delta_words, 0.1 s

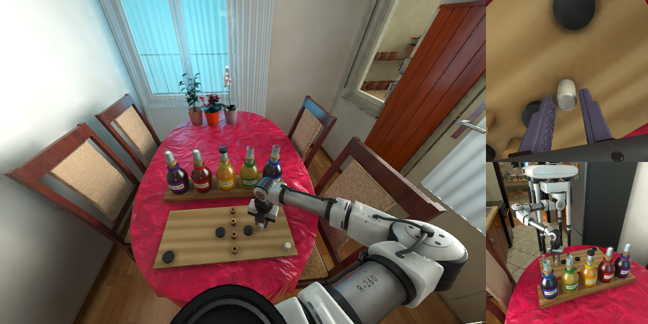R 79 649 365, 1 100 1, 94 -1 -35, 28. Base. Head -11 40. Camera 1466, 0 64 77, 100 0 0

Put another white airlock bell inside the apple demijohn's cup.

R right 0 tipaway 0 close 11
